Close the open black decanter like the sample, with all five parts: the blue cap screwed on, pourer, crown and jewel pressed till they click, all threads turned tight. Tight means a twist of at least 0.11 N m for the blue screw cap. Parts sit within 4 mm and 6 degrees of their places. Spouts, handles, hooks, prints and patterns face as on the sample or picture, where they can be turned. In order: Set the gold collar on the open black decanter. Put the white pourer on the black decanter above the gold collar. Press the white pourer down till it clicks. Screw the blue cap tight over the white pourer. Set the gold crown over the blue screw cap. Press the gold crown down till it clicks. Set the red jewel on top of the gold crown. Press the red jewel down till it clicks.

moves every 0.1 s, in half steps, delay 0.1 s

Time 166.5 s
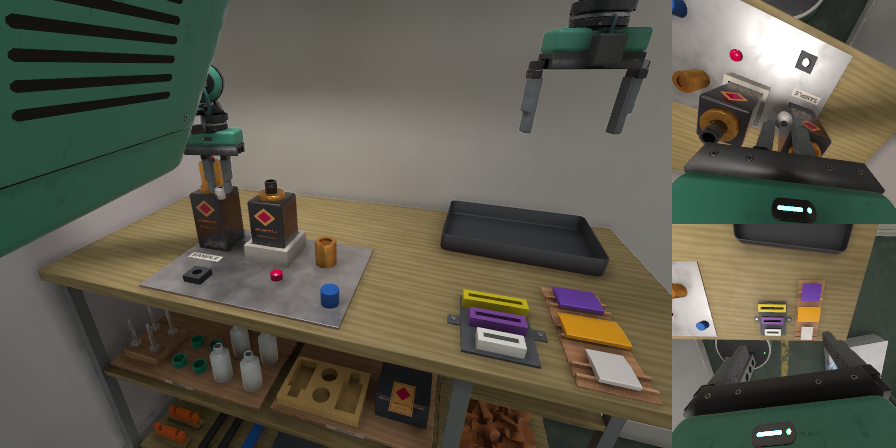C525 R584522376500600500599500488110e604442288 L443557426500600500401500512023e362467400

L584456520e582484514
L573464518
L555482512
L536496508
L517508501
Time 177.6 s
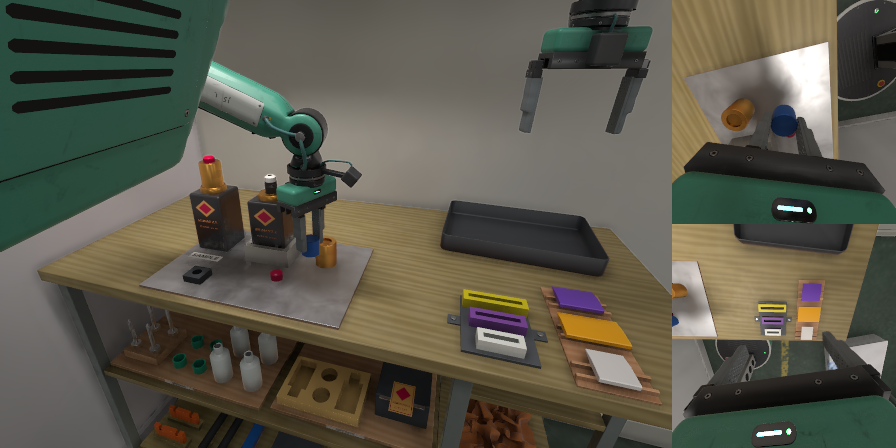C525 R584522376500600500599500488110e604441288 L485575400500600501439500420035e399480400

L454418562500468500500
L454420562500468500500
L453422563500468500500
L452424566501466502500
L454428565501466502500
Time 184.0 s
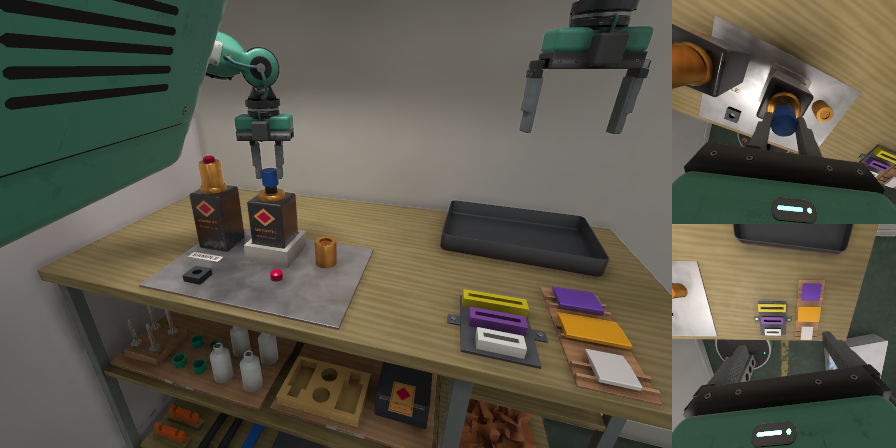C525 R584522376500600500599500488110e604441288 L464554431501600501597499474035e379471402

L496506500498610501500
L497506499498592501500
L496506498500570500500
L496506498500540500500
hold
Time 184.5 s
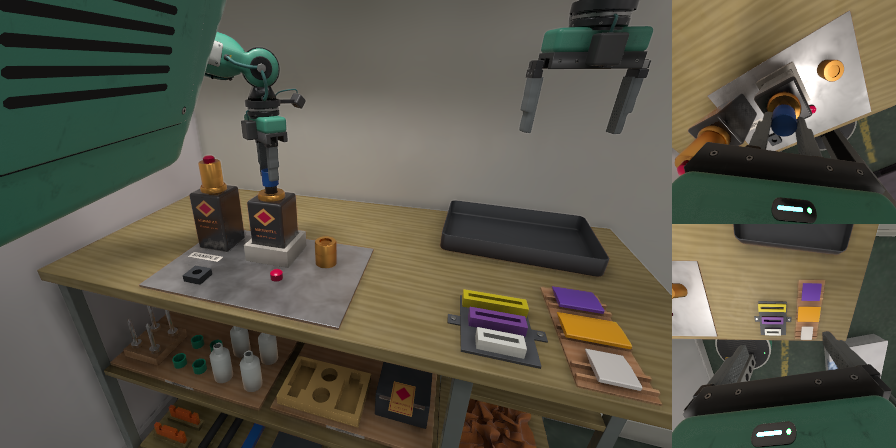C525 R584522376500600500599500488110e604441288 L464554431501600500548500412035e379472402

hold
L499498498
hold
hold
hold
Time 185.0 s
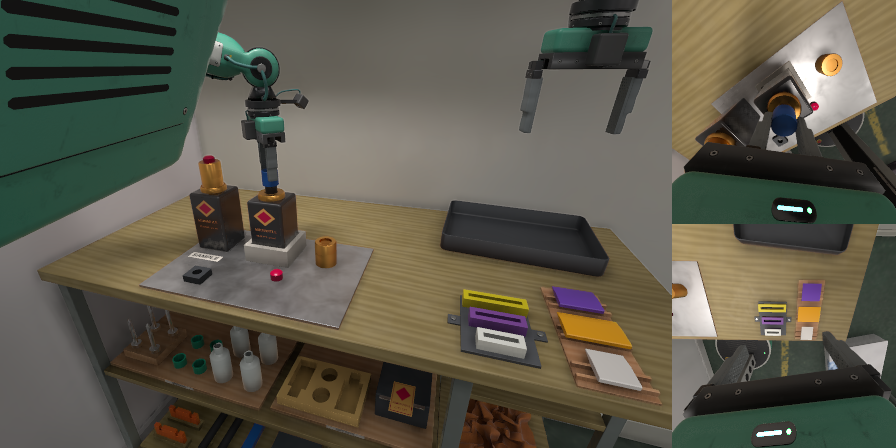C525 R584522376500600500599500488110e604441288 L464554431500600500546500411035e379471402

hold
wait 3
L498498497500500500510
L496502498500496500500
L497506499500486500500
L497504499500466500500
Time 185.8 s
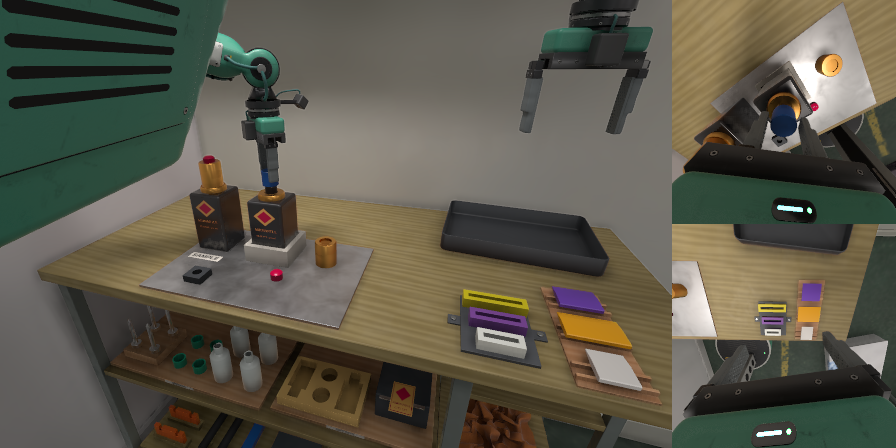C525 R584522376500600500599500488110e604441288 L464555431500600500550500413045e379472402

L496500498501444502500
L496498498501420502500
L498498497500402500500
L499498498500392500500
L497500499500390500500
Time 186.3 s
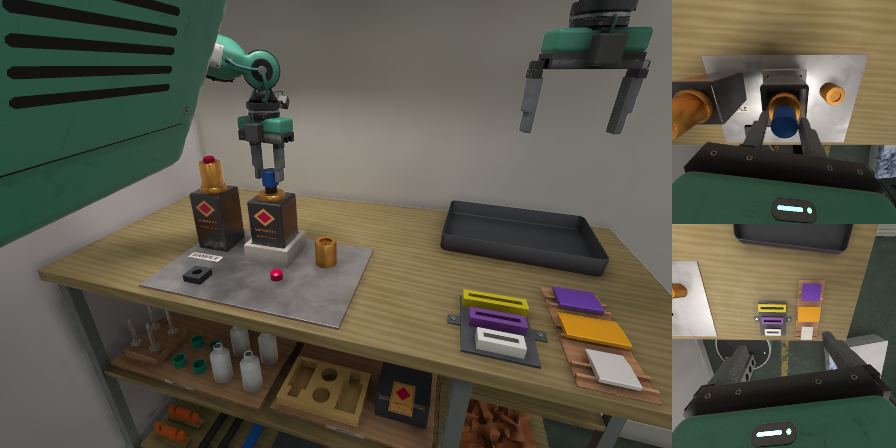C525 R584522376500600500599500488110e604441288 L464555431500600500595500470045e379473402

L498498497500390500500
L498498497500392500500
L498498497500392500500e506496501
L497498499501390502500
L499498498501390502500
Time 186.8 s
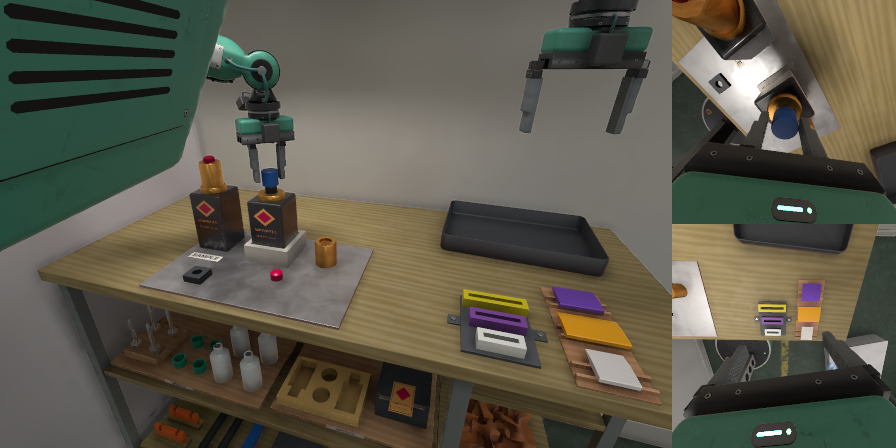C525 R584522376500600500599500488110e604442288 L464555431500600500576501564045e380472402

L499498498500390500500
L496498498502390499500
L496498498503392501500
L496498498501390502500
L499498498500390500500
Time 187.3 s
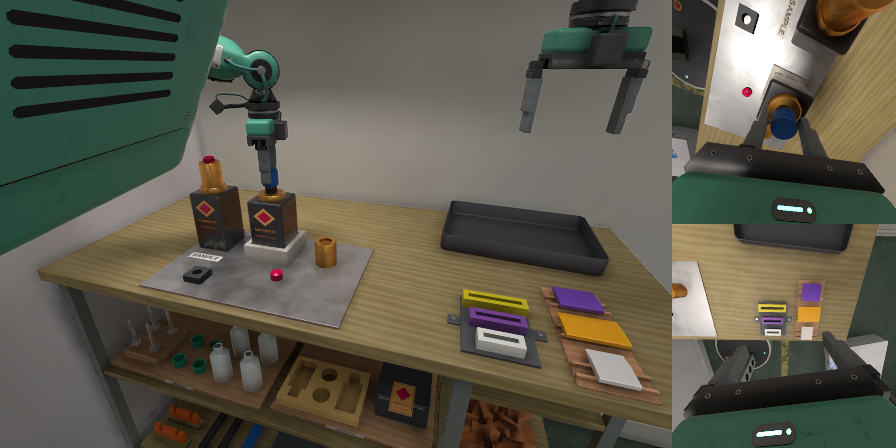C525 R584522376500600500599500488110e604442288 L464555431500600500487500599045e379473402

L499498498500392500500
L499498498501390502500
L496498498501390502500
L496498498500390500500
L496498498500390500500
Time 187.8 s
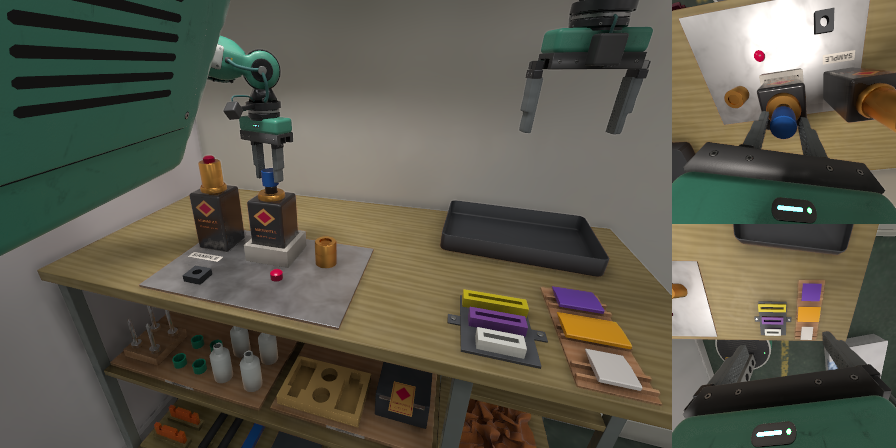C525 R584522376500600500599500488110e604442288 L464555431500600500409500542045e379474402

L499498498501390502500
L499500498501390502500e506500498
L498500497501392502500
L496498498501392502500
L496498498501394502500
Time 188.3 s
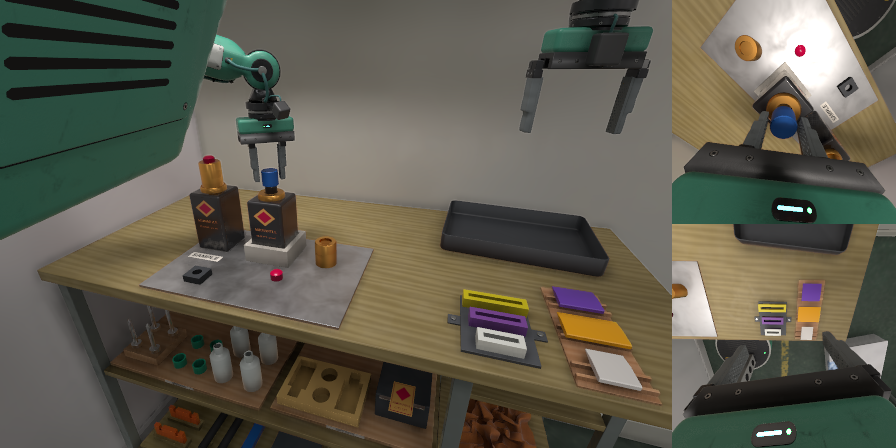C525 R584522376500600500599500488110e604441288 L464556431500600500415500447045e379474402

L497496499502410499500
L499498498502434499500
L498498497500464500500
hold
L499498498500498500500
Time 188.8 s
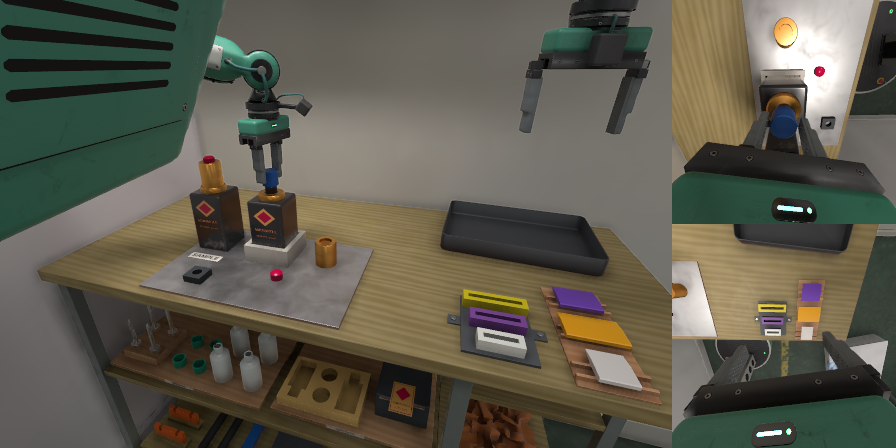C525 R584522376500600500599500488110e604441288 L464555431500600500452500412045e379475402

hold
hold
L496498498500510500485
L496498498500522500500
L496498498500542500500
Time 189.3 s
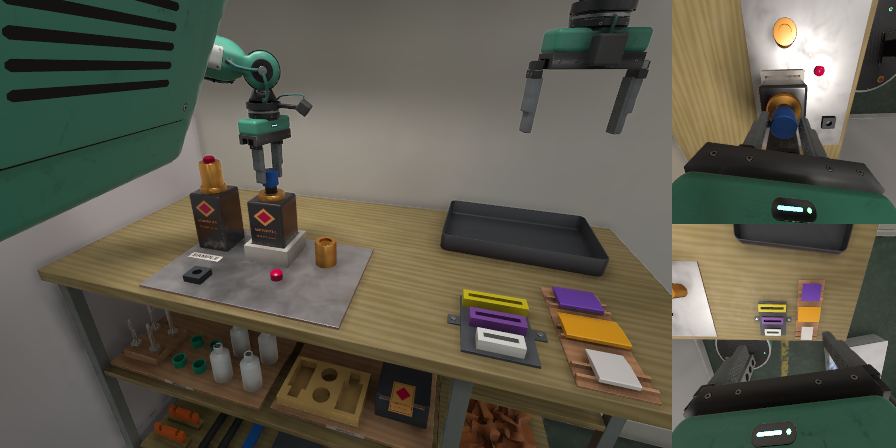C525 R584522376500600500599500488110e604441288 L464555431500600500446500416035e379475402

L496498498499564498500
L498498497499586498500e506494501
L498498497499600498500
L498498497500606500500
L496498498499608498500
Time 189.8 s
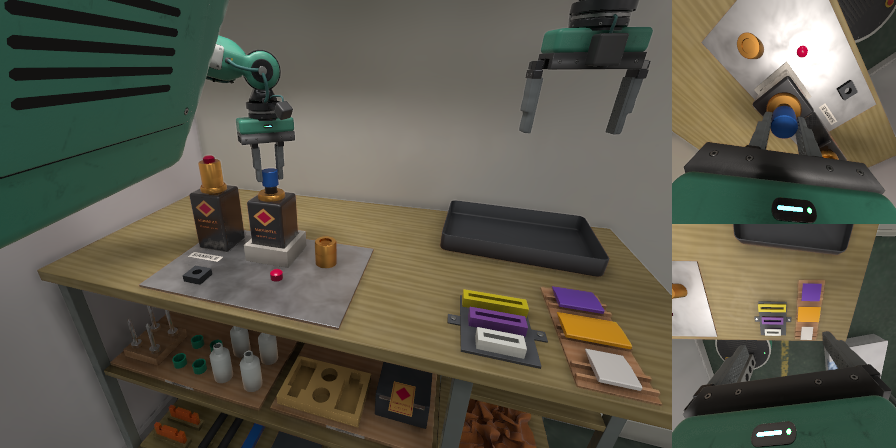C525 R584522376500600500599500488110e604441288 L464556431500600500402500479035e379473402

L495498496499608498500
L495498496499608498500
L497498495499608498500
L496500498499608498500
L496500498497608499500
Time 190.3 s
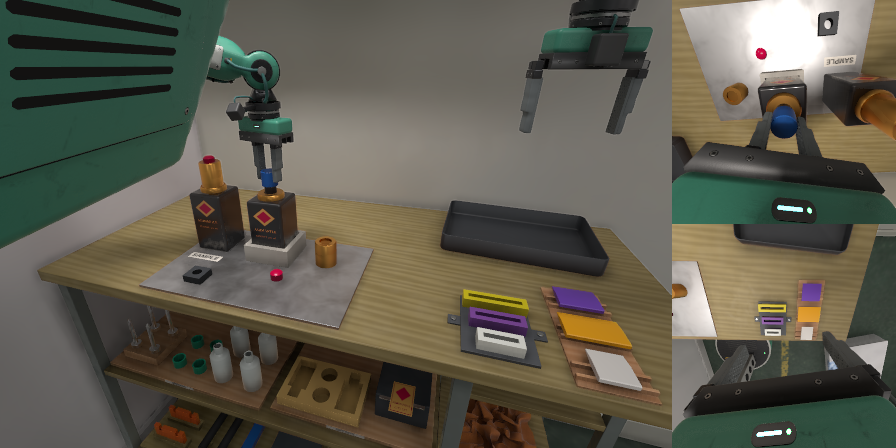C525 R584522376500600500599500488110e604441288 L464556431500600501428499570035e379474402

L495500496497608499500
L497500495499608498500e506494501
L495500496497608499500
L495500496497606499500
L495500496497606499500
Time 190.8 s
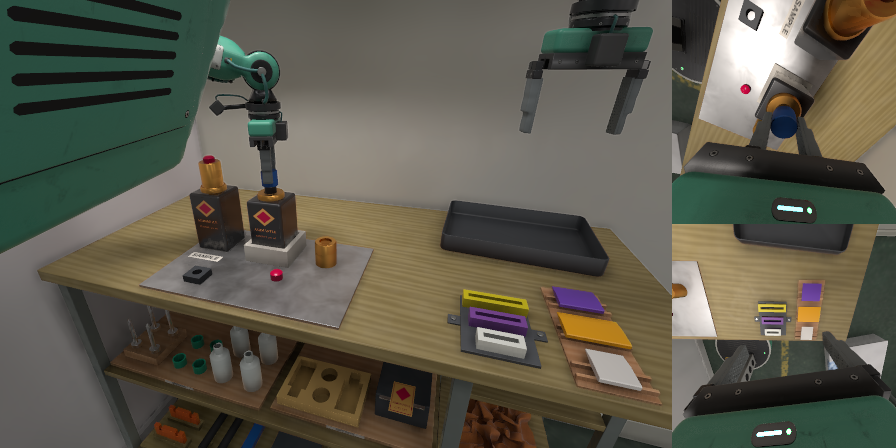C525 R584522376500600500599500488110e604441288 L464556431500600501519499598035e379472402

L495500496497608499500
L495500496497608499500
L495500496497608502500
L495500496497608502500
L495500496498608501500
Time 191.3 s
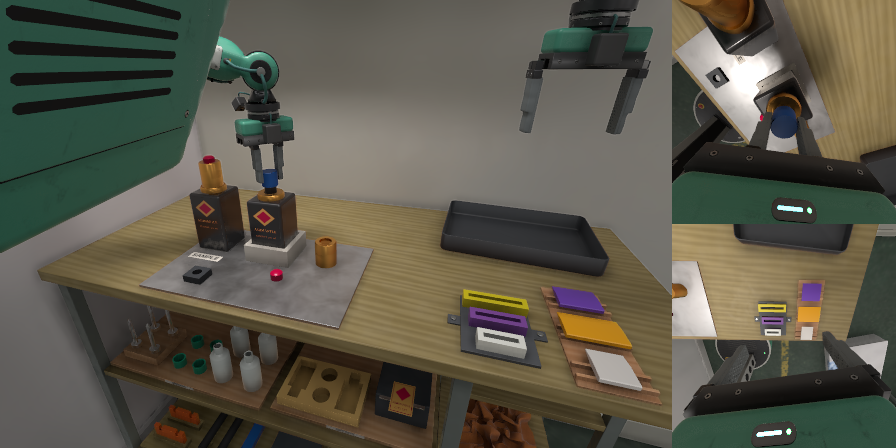C525 R584522376500600500599500488110e604441288 L464556431501600501592499538035e379473402

L493498497498608501500
L493498497498608501500
L495498496498608501500
L496498498498608501500e513496501
L496498498498606501500
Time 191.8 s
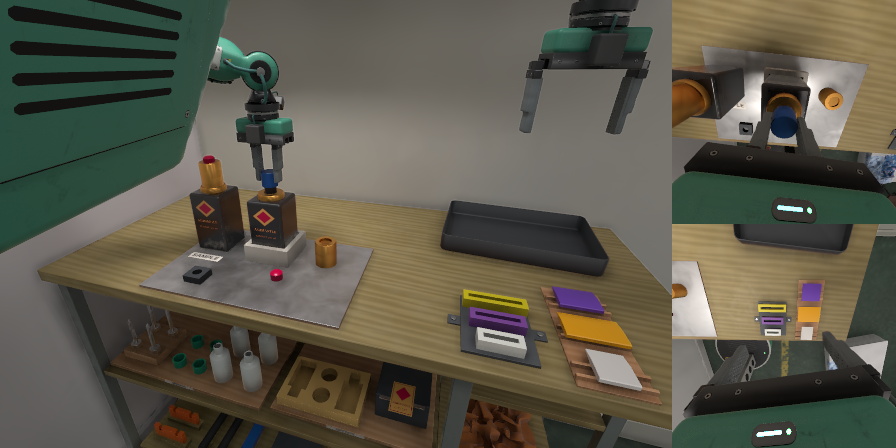C525 R584522376500600500599500488110e604441288 L464556431500600500583500444035e379473402

L495498496498588501500
L495498496500566500500
L496498498500538500500
L496498498
hold
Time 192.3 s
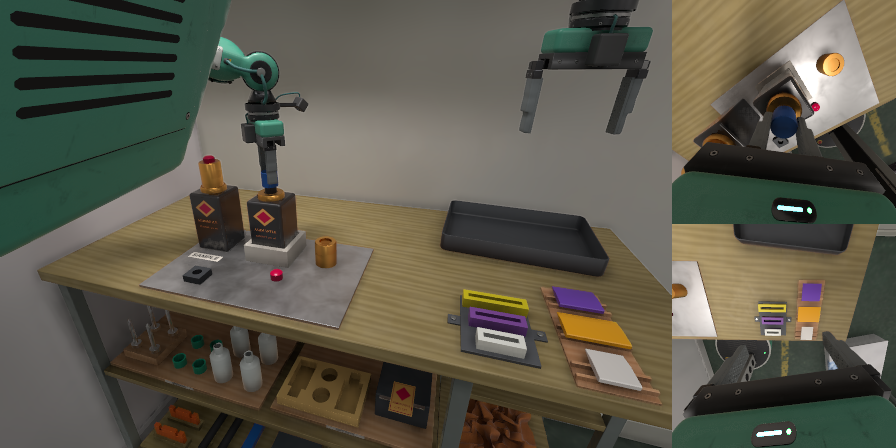C525 R584522376500600500599500488110e604442288 L464556431500600500545500411035e379472402

hold
L496498498498494501510
L496498498498484501500
L496498498500464500500
L498498497500444500500
L499498498500420500500
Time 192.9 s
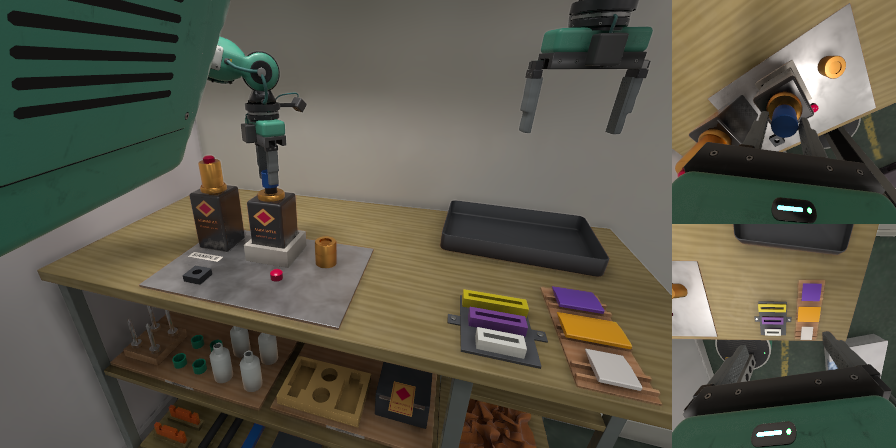C525 R584522376500600500599500488110e604442288 L463556431500600500560500420045e379473402

L499498498501400502500
L497498499501392502500
L499498498500392500500
L499498498502392499500e502498499
L498498497503392501500
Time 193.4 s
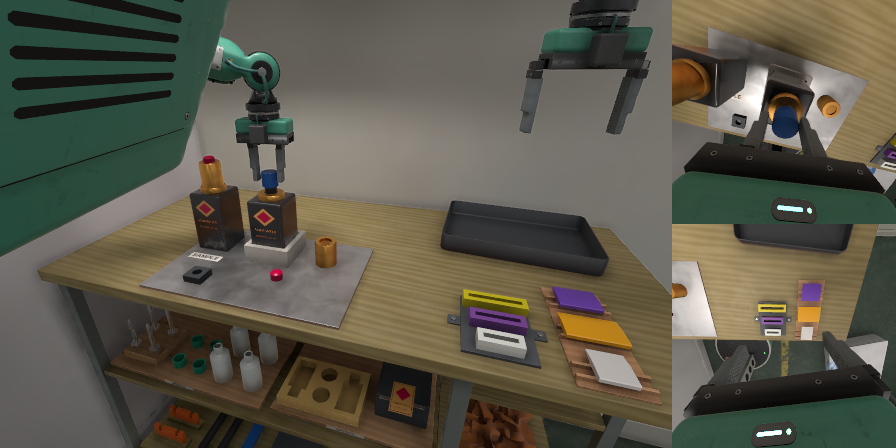C525 R584522376500600500599500488110e604441288 L464556431500600499600500499045e379473402

L496498498501392502500
L498500497500390500500
L499498498500390500500
L499498498500392500500
L497498499500392500500
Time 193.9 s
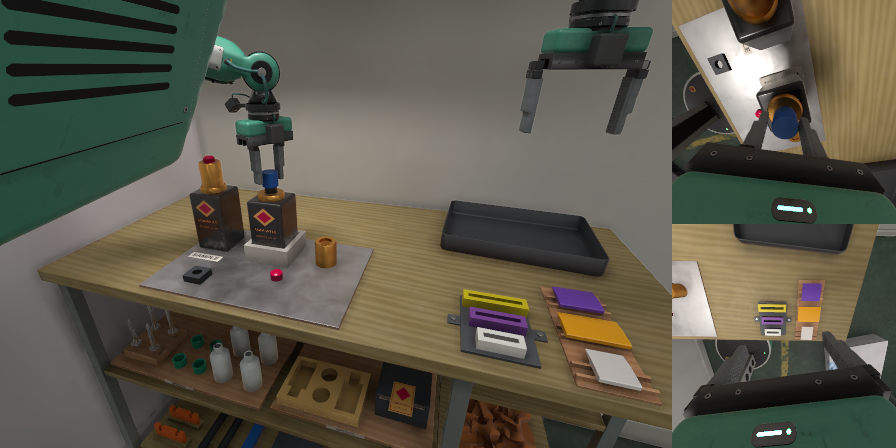C525 R584522376500600500599500488110e604441288 L464556431500600499555501583045e379474402

L497498499503392501500
L499498498503392501500e504500500
L498496497500392500500
L499496498500390500500
L497498499501390502500
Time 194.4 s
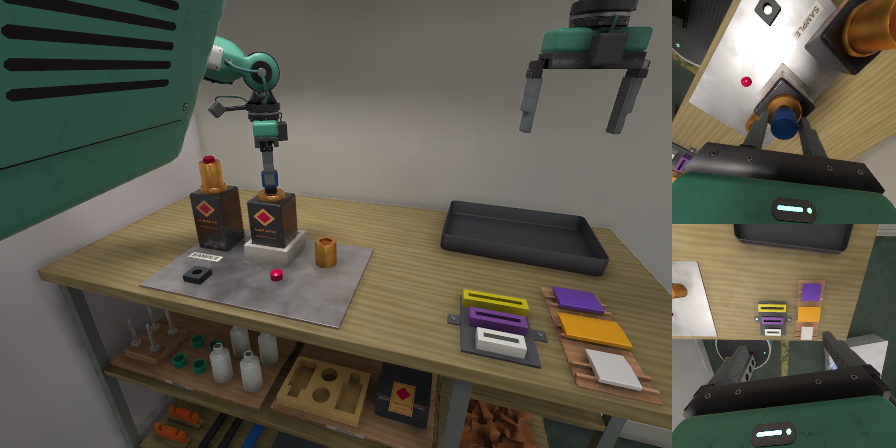C525 R584522376500600500599500488110e604440288 L464556431500600500460500592045e379474402

L497498499501392502500e504500500
L496498498500392500500
L498498497500392500500
L499498498501390502500
L499498498501392502500
